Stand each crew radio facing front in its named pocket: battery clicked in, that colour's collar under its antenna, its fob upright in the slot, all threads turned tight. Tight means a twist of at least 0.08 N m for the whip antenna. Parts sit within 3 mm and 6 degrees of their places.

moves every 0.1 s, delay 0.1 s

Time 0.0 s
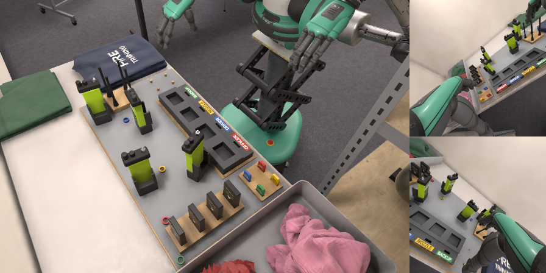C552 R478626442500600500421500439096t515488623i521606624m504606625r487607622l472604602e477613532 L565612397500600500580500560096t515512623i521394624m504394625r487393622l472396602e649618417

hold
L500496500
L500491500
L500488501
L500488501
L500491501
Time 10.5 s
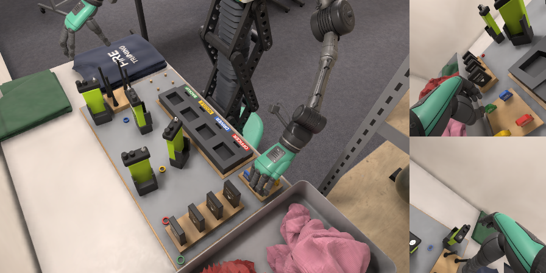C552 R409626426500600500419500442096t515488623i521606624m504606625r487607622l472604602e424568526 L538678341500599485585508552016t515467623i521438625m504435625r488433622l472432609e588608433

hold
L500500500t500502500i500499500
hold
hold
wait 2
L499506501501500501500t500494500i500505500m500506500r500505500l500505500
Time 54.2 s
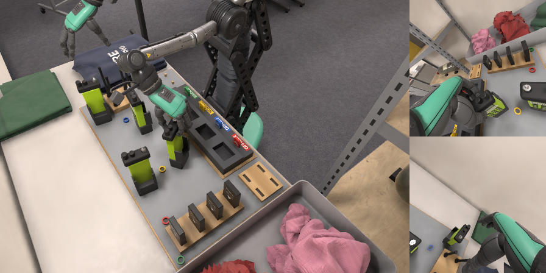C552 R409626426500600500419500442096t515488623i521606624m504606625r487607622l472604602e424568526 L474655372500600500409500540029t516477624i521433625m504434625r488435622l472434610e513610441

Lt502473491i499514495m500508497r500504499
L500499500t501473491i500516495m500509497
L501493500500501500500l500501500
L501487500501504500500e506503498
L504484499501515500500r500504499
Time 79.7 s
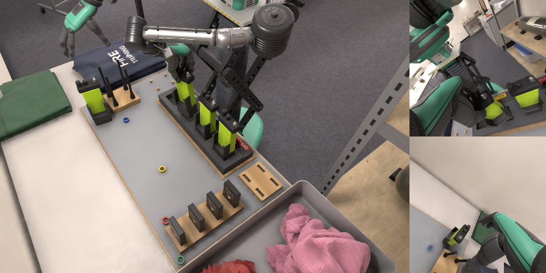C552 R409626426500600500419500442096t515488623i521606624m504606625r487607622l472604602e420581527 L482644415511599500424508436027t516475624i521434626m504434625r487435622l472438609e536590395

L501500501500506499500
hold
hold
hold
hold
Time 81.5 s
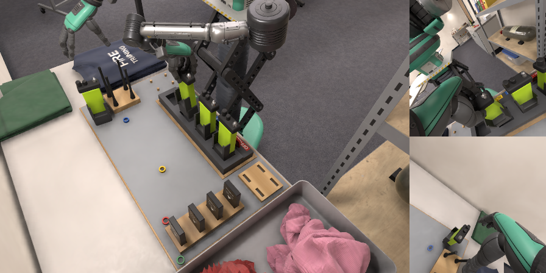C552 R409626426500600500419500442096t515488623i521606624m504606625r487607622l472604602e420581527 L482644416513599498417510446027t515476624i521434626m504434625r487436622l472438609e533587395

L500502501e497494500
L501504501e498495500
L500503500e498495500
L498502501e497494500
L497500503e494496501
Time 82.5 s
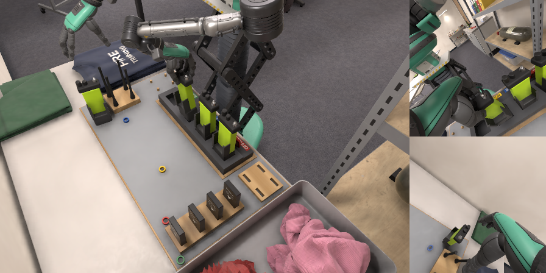C552 R409626426500600500419500442096t515488623i521606624m504606625r487607622l472604602e420581527 L481647416511599497415508447027t515476624i521434626m504434625r487436622l472438609e531582395

L505502500501500503500e508494497
L505503500500500503500e508495497
L505503500500500503500
L504502500
L505502500500500502500
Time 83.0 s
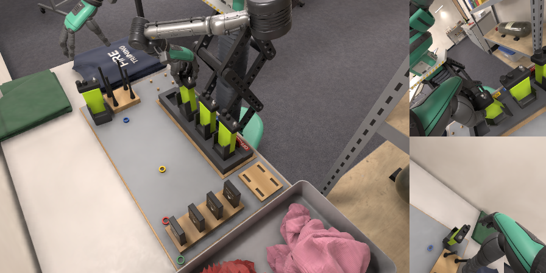C552 R409626426500600500419500442096t515488623i521606624m504606625r487607622l472604602e420581527 L483649416507600498415505447027t515476624i521434626m504434625r487436622l472438609e535580394

L504503500500500502500
L504504500500500503500
L504504500
L504503500500500502500
L503503500
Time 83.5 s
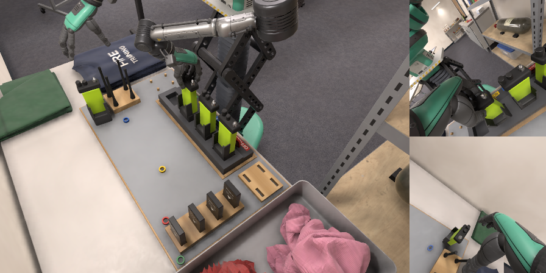C552 R409626426500600500419500442096t515488623i521606624m504606625r487607622l472604602e420581527 L485652416503600498415501447027t515476624i521434626m504434625r487436622l472438609e538581394

L502503500500500501500
L501502500
hold
Lt499471490r501504499
hold
L500501501t499476493i500514496m501506498r500503499
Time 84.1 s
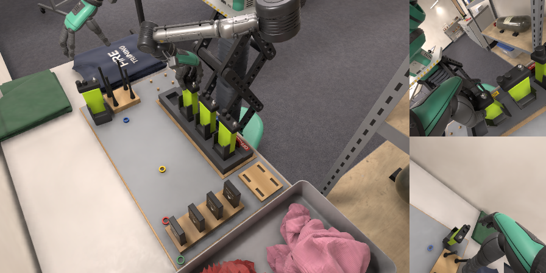C552 R409626426500600500419500442096t515488623i521606624m504606625r487607622l472604602e420581527 L486653416502600498415501447027t515475624i521434626m504434625r488435622l472438609e539581394

L500500501t500491498i500505499m500502499r500501500
L500498500t500501500i500499500m500499500r499500500
Lt500501500r500499500l500498500
Lt500501500i500498500m500498500r500498500l500497500
Lt500502500i500498500m500498500r500497500l500497500
Lt500504500i500495500m500495500r500494500l500494500
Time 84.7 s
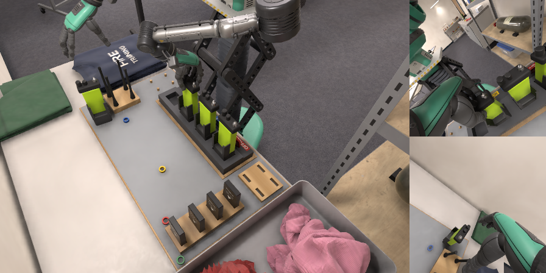C552 R409626426500600500419500442096t515488623i521606624m504606625r487607622l472604602e420581527 L486652416502600498415501447032t515478625i521431626m504432626r487433622l472435609e539581394

L501493500t500508500i500490499m500491500r500489500l500487500
L501486500t500505499i500492499l500487500
L500478500t500502500i500496500l500491500
L500473501l500496500
L502469505
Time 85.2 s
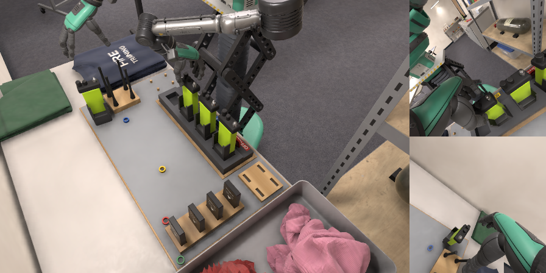C552 R409626426500600500419500442096t515488623i521606624m504606625r487607622l472604602e420581527 L486644416502600498415501447047t515484625i521422626m504423626r487422622l472421609e540579393

L504469510
L502472506e505488499
L500477499500500500500e501489500
L498488494
L498499493500500500500
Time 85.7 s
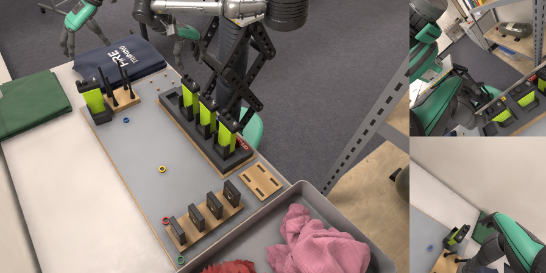C552 R409626426500600499419500442096t515488623i521606624m504606625r487607622l472604602e420580527 L486632417502600497415500447047t515484625i521422626m504423626r487422622l472420609e542574393

L499504495
L499502498
hold
hold
hold
R500499500 L500499500
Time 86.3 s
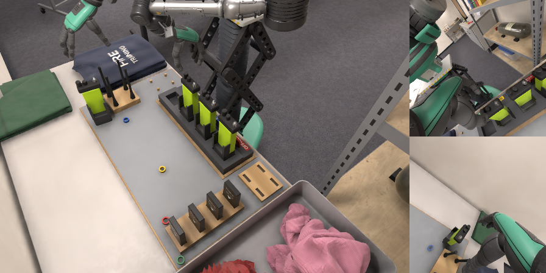C552 R409626426500600500419500442096t515488623i521606624m504606625r487607622l472604602e420581527 L486633416502600497415500447047t515484625i521422626m504423626r487422622l472420609e541574393

Re499503500 Le501503499
R500499500e498506500 Le501507499
Re497509499 Le501511498
R500497500e497509499 L500498500e501512498
Re497512499 Le501514498
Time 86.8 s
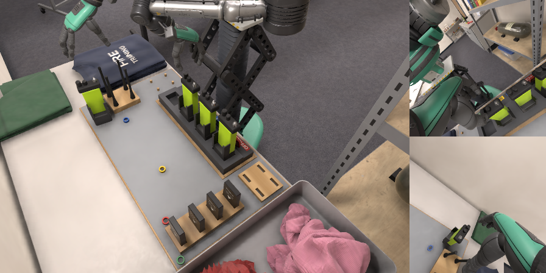C552 R409626426500600500419500442096t515488623i521606624m504606625r487607622l472604602e419584526 L486633416502600497415500447047t515484625i521422626m504423626r487422622l472420609e542578392

Re497511498 Le501513498
Re496511498 Le500514498
Re496513498 Le500515497
Re496513497 Le500512498
Re497510497 L500499500e500506499
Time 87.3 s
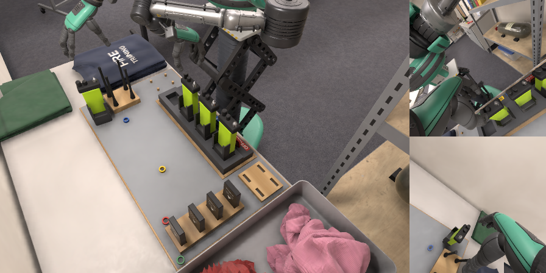C552 R409626426500600499419500442096t515488623i521606624m504606625r487607622l472604602e418590526 L486633416502600498415500447047t515484625i521422626m504423626r487422622l472420609e542585391

R500500500e498508498 Le500502499
Re498506498 Le500501500
hold
L500501500
hold
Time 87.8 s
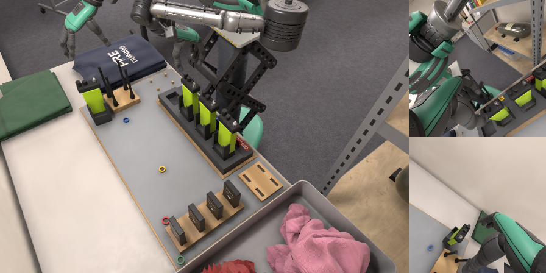C552 R409626426500600499419500442096t515488623i521606624m504606625r487607622l472604602e417593525 L486632416502600497415500447047t515484625i521422626m504423626r487422622l472420609e542586391

hold
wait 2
Lt500501500i500499500m500501499
Lt500507501i499492501m501510495r500506498l500501500
Lt500517501i497482501m501523480r501523487l503516497
Lt500523499i495477498m502529463r502534467l506536482
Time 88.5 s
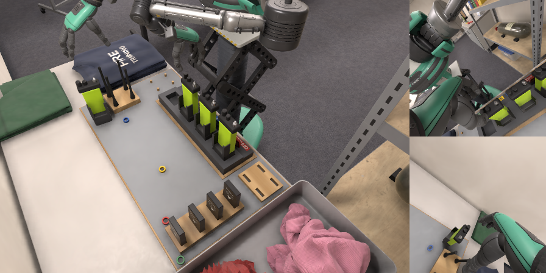C552 R409626426500600500419500442096t515488623i521606624m504606625r487607622l472604602e417593525 L486633416502600497415500447050t515488625i521417627m504430622r487426620l472422609e542586391

Lt500520497i495482496m502522461r502529453l507538461
Li497490497m501509472r502514464l504521457
Ll501505473
Lm500500494l500499489
Lt500501500r500500498
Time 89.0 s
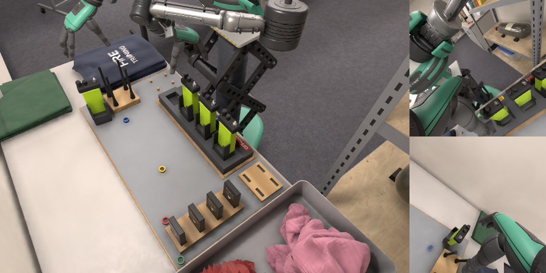C552 R409626426500600500419500442096t515488623i521606624m504606625r487607622l472604602e417593525 L486633416502600497415500447071t515511623i515394623m506456576r490461571l479462563e542586391

Lr500500498l500499497
Lr500500498l500500499
Lr500500498l500500499
Lr500500498
hold
Lr500499499
Lr500499499
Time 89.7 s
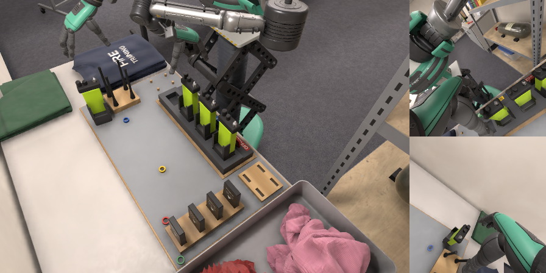C552 R409626426500600500419500442096t515488623i521606624m504606625r487607622l472604602e417593525 L486633416502600497415500447072t515512623i515394624m506456574r490460566l479461560e542586391

hold
Lt500498501i500509502
L498502501500495500500t500492501i500514502
L495505501500489500500t500488501i500516496
L490510503500479500500t500487501i500512492
L485515505500469500500i500511485
L477520508501461501500i501511487e503506499
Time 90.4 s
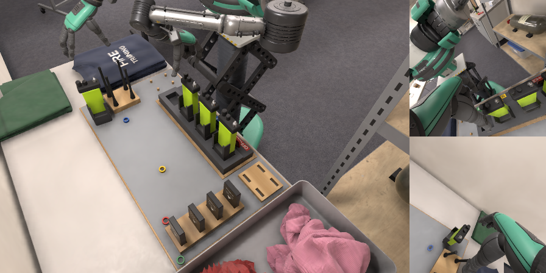C552 R409626426500600500419500442096t515488623i521606624m504606625r487607622l472604602e417593525 L482637417503600498433500426045t515497626i515417616m506456574r490460566l479461560e542588391

L469524509501458501500t500499497i501511491e502507499
L461528507501456501500t500495493i500503497e497507500
L455531503501455501500t500490485i500503499
L451533499500455501500t500489484i500502500
L451538497500455501500t501490488
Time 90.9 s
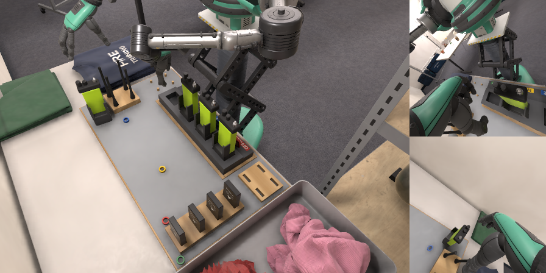C552 R409626427500600500419500442096t515488623i521606624m504606625r487607622l472604602e417593525 L462652419503600500505500400030t516486611i516427608m506456574r490460566l479461560e539593391

L451541496500456502500t500497499e490512501
L452544495500456502500t500498500i501505498m500500499r500500499l500500499e487510502
L453547495499456501500t500499499i500501500m501500500r499500500l500499500
L455548496499457501500m500500501r499500500l500500501
L461546497499461502500t501497498m500500501r500500501l500500501
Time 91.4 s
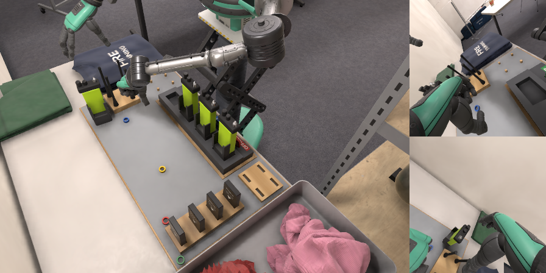C552 R409626426500600500419500442096t515488623i521606624m504606625r487607622l472604602e417593525 L437675416502600501573499432023t516481607i517430607m507456574r490460566l479461560e531599392

L466541498499466502500t500496499i500503499m500500499r500500499l500500499e474501508
L473534499499472502500t500492498i501508497m500500497r500500497l501500497e471496510
L479528499499479501500t500499500i500499500m499500500r500500499l501500500e473494511
L486518499499486501500m500500501r500500501e480495509
L493512500499491501500e489499505
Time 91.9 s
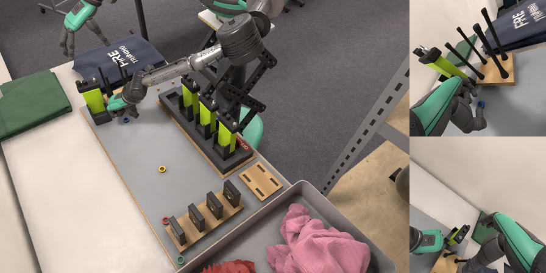C552 R409626426500600500419500442096t515488623i521606624m504606625r487607622l472604602e417593525 L425691414501600501596499471018t516476606i517431607m506456574r490460565l479461559e518599397

L497505500e495500502
hold
hold
L500500500
hold
hold
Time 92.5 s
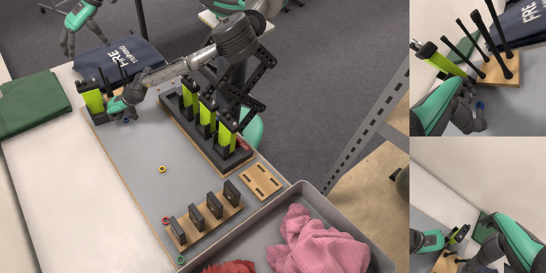C552 R409626426500600500419500442096t515488623i521606624m504606625r487607622l472604602e417593525 L424693414500600500597500475020t516477606i517429607m506456574r490460566l479461560e516599397

hold
L500505497
L500510494500499499500t500498500i500502500
L501512494t501495500i500505500
L500510497
L500507499i501505500
